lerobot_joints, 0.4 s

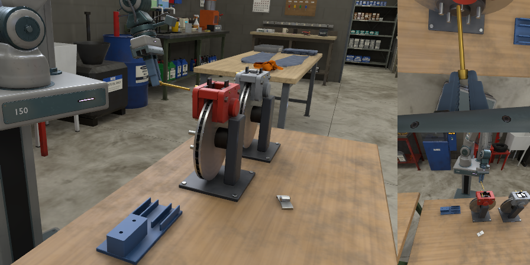R joints -89 19 -55 137 15 14 -1, 395 210 1009, 36 1 -93, 40 -91 14, 11. Torso joints 582. Base. Camera 1093 -480 1195, -58 75 -32, 78 63 5
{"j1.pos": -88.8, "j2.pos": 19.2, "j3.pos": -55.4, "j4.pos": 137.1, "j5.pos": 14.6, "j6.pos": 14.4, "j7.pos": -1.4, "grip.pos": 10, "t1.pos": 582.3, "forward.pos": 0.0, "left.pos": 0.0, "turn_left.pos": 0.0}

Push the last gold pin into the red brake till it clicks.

{"j1.pos": -82.4, "j2.pos": 18.4, "j3.pos": -47.7, "j4.pos": 135.3, "j5.pos": 22.9, "j6.pos": 9.8, "j7.pos": 1.1, "grip.pos": 0, "t1.pos": 582.3, "forward.pos": 0.1, "left.pos": 0.0, "turn_left.pos": 0.0}
